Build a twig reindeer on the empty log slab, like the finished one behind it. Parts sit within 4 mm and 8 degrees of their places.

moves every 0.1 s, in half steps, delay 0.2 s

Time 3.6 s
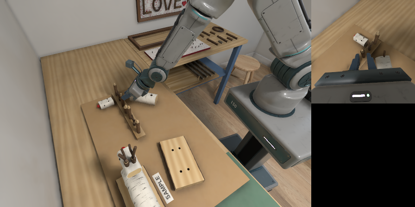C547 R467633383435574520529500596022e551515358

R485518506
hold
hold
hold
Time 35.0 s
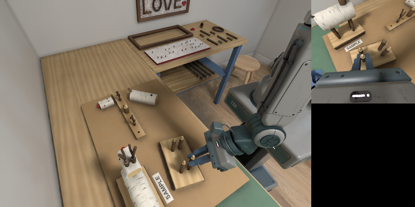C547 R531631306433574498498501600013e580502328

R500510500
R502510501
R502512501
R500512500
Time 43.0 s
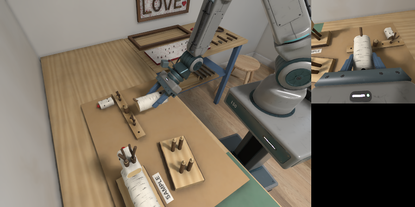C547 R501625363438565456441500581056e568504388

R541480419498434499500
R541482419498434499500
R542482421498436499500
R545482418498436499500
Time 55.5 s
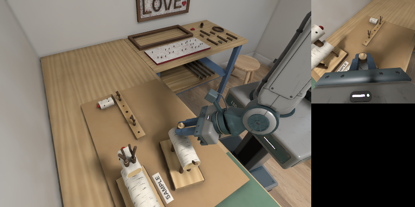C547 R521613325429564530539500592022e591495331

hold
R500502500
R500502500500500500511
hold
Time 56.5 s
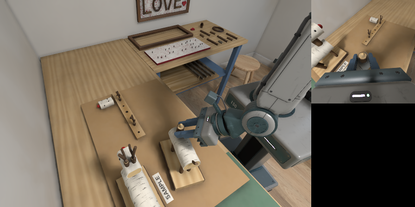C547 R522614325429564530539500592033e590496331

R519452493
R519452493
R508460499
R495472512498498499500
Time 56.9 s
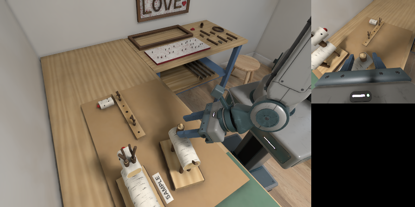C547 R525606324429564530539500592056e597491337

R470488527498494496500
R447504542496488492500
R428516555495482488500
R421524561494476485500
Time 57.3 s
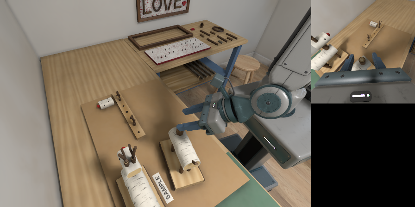C547 R520603329430566526535500594056e598489343

R418528564496472483500
R418530562497470482500
R418532562497470479500
R419532563498468477500
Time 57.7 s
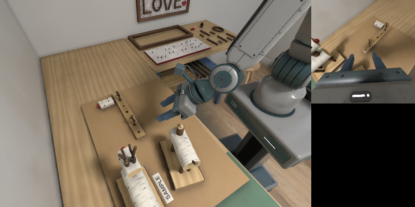C547 R501609343436576509514500599056e589491347

R421532564501468477500
R422532563502468478500
R423534561502466478500
R422534563502466478500e423550553
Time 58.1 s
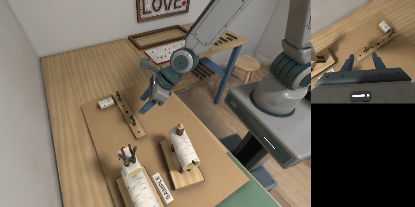C547 R484617356448586497492499600056e574497358

R421534564502468478500e422558537
R421536561504468480500
R421538564507468479500
R422540565507470482500
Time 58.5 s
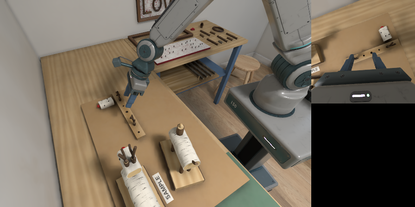C547 R470623368462592489471500596056e557509367

R421540564508472484500
R422542563509476486500
R426546558507480488500
R436546549505484491500
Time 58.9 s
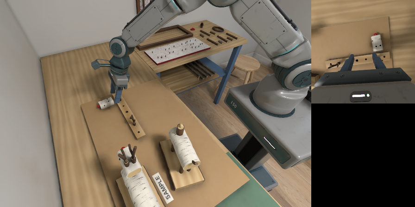C547 R454632381477597488452499588056e541528373

R455540533504490495500
R473532520
R488518505
hold
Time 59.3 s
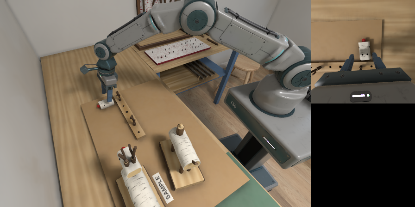C547 R445641389483598489445500584056e533545377

R498498499
hold
hold
hold
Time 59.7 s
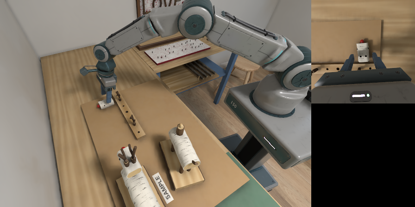C547 R444642389482598489446499584056e533546378

R498510499
R497524497499500502500
R497536497
R497538497
R497532497
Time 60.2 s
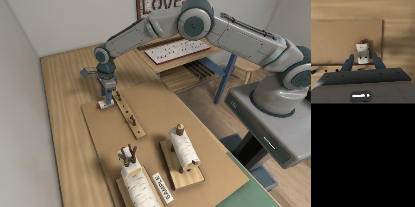C547 R444647388482598489446500584056e532548378

R498524499
hold
R500502500
hold
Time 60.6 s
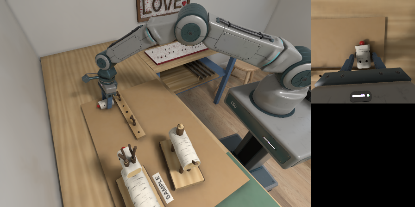C547 R444651388482598489446500584056e531552378

hold
R500500500500500500460
R500500500500500500460
R500500500500500500460
R500500500500500500490
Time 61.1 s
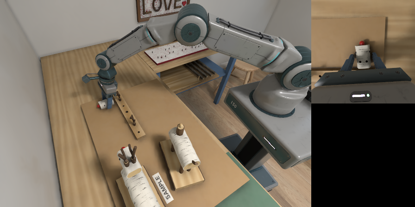C547 R444651388482598489446499584040e531552378

R500500500500500500490
R500500500500500500490
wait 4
R501484498
R504468493500502500500
R512452473500510500500
R523448454500520500500
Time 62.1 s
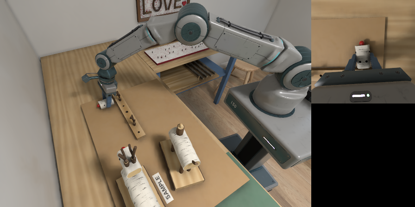C547 R444648388481598489446499584040e531549378

R531446437500528500500
R538448433500536500500
R539454434500540500500
R541458438500540500500
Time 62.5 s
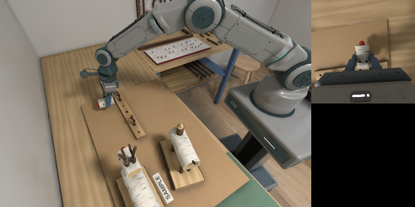C547 R449637376479598492463499593040e537535368

R542462444498538499500
R542462446498538499500e536456431
R542464449501540498500e537460430
R542466449501540498500e539464434
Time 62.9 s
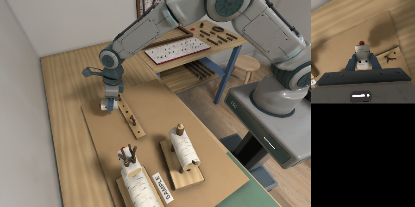C547 R458629364478597498490500600040e544523354

R544468453500540500500e541468441
R544470456500540500500
R546468457500540500500
R547470459498538499500
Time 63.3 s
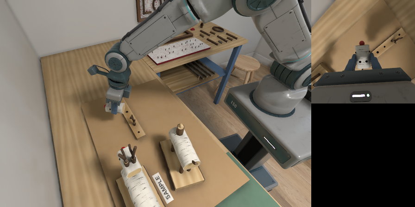C547 R468621353478597505522500598040e553516341

R550470461498538499500
R550470461500540500500
R552470462500540500500
R553470464500540500500
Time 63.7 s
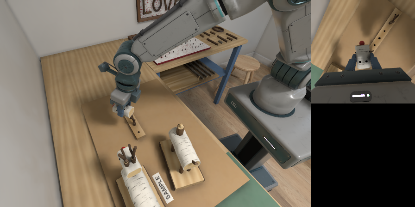C547 R477616346480597510545500589040e563511332

R557472466501540498500
R558472465501540498500
R562472466500540500500
R565470468500540500500
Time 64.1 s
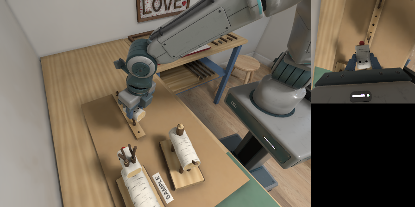C547 R488610339483597515568500573040e574507324

R570470469498540499500
R572470469498538499500e563484477
R580472470501538498500e571482481
R587474471501538498500e573480488
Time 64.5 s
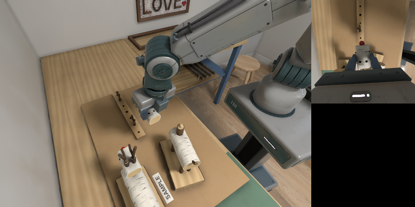C547 R502603332488598518586501551040e587503319

R586482475501532498500
R575492482500522500500
R550504490500512500500
R527512496
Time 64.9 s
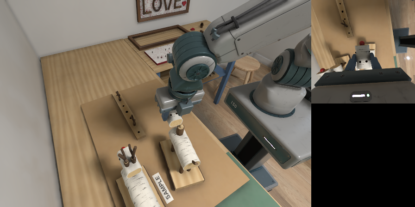C547 R519599327492597521595501531040e601499318

R508512499
hold
hold
hold
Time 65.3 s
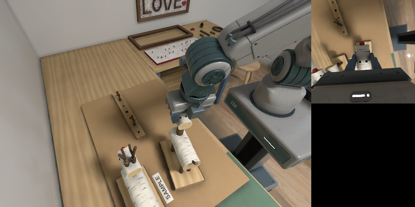C547 R522601326492597521596501529040e603498318

R500502500501498498500
R500504500
R499506502501500498500
R499508502
R499510502
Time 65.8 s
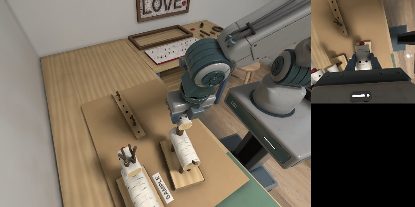C547 R522602326493597522596500530040e602499317

R500510500
R500510500
R500512500
R500512500
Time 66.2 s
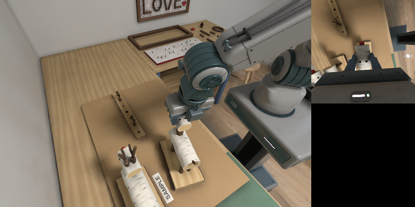C547 R522604326493597522596500529040e601500316

R500510500
R502508501
hold
hold
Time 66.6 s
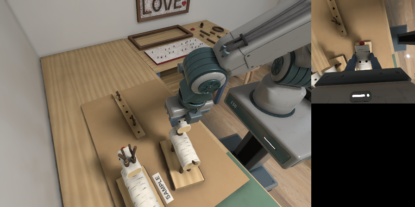C547 R522606326493597522596500529040e600500315

R500502500
hold
hold
R500502500500500500516
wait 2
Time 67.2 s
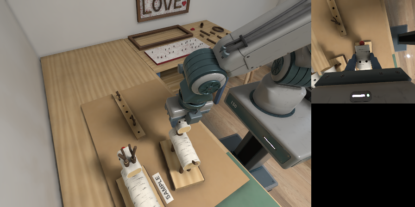C547 R522606326493597522596500529042e600500315

hold
hold
hold
hold
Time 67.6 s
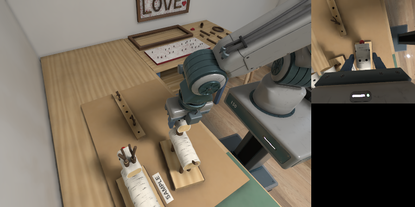C547 R522607326493597522596500529056e600500315

R500482500
R500466500
R501452498
R498452499
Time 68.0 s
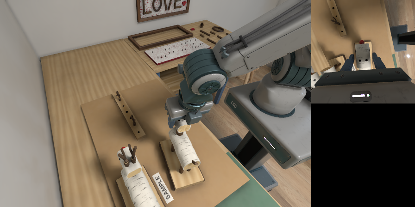C547 R522604326493597522596500529056e601499317

R485460506500498497500
R469474516
R446494528498498493500
R431510536496494489500
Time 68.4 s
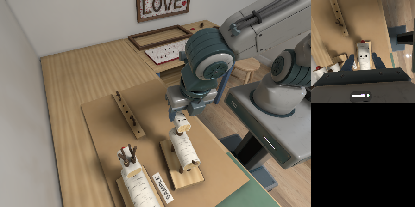C547 R521595327494597522595499530056e601498320

R419522544496492486500
R415530546494492485500
R416536548494492482500
R418540546494490482500
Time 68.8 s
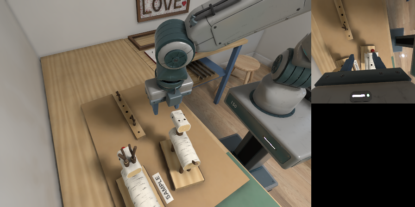C547 R506598334501598519594492534056e583505319

R419544547494490482500
R423550546496490483500
R429560545496492483500
R437568541497492485500
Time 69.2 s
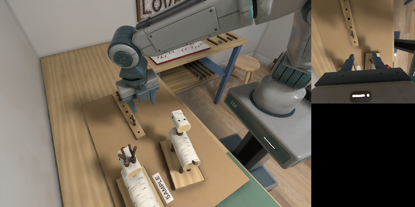C547 R488608345515598516589480541056e560519323

R453572534497492487500
R470572524499494492500
R486558514498498496500
R495542506
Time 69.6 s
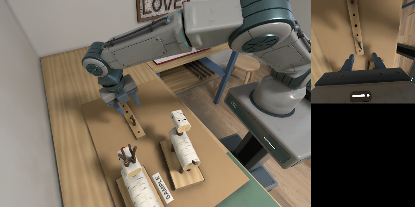C547 R478621352523596515584472546056e545534329

R500520503
hold
hold
hold
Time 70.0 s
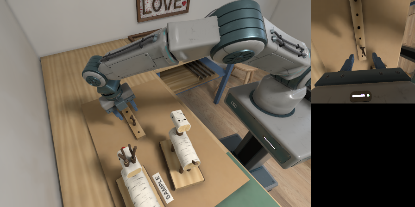C547 R477629353524596515584472546056e543537329

R500500500500500500460
hold
hold
hold
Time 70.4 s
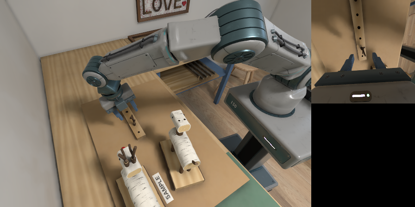C547 R477629353524596515584472546026e543537329

hold
R503510503
R507520504
R509530505
R509532505e497514487
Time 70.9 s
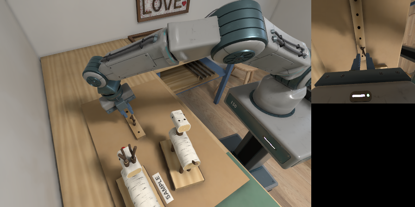C547 R477630354524596515584472546016e542538329

R507528504502500501500e497514487
R506520502
R502510501
hold
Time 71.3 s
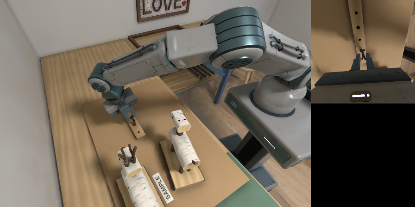C547 R479636354524596515584472546016e542540327

R500500500
hold
R500500500500498500484
R500500500
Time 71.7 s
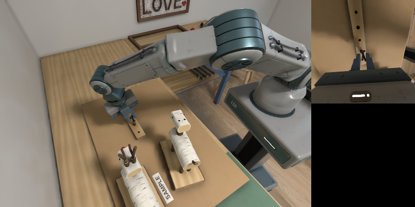C547 R479636355524596515584472546016e542540327

hold
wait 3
R500488500
R500472500
R504448498500502500500
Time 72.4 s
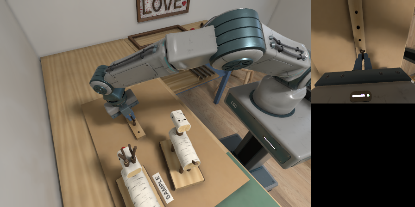C547 R479636355524596516584472547006e542540327

R511432493
R525414482500504500500
R540404471500508500500
R553404461498510499500
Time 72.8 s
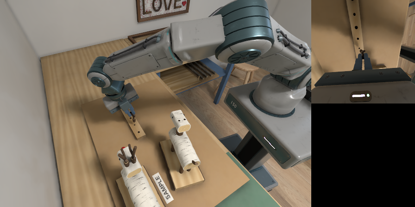C547 R481623353524596515585472545006e547531327

R560410453498510499500
R565416450500512497500
R569418448501512498500
R570424447500512500500e577444486
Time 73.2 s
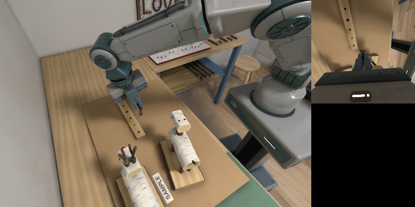C547 R493604344525596513588472539006e561517324

R573426443498510499500
R574432445498510499500
R573438446500508497500
R565456453501506498500
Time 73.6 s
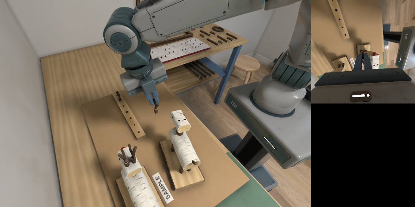C547 R506590334525596511590473533006e577505323

R552476460
R532498474500502500500
R516512487
R505512497
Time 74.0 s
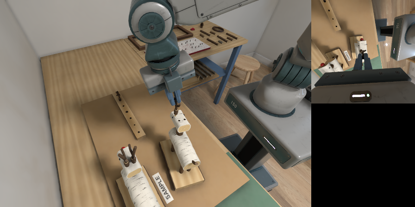C547 R518582324526596510591472530006e588500324

hold
hold
R497502503493500496500
R495504506488500495500
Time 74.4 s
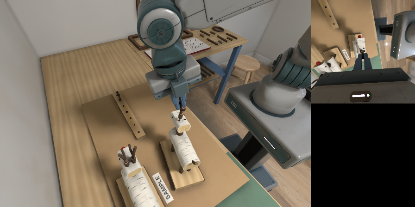C547 R520584324526596510592472529006e588500324

R495506509489502494500
R498506506493502496500
R499508502
R500510500
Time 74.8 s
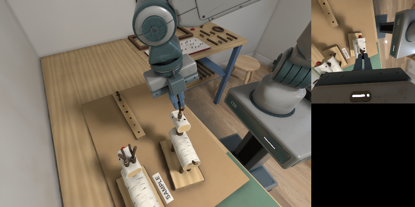C547 R519585325529596503591471530006e585500325

R501512498503500500500
R501512496507500501500
R502512494510500503500
R502510491510502503500
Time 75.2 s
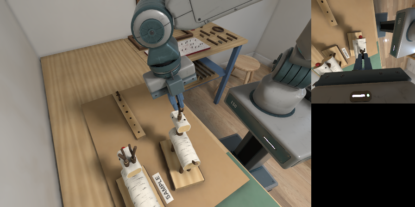C547 R519587325529596504591471530006e585501324

R504508493509502502500
hold
R500502500
hold
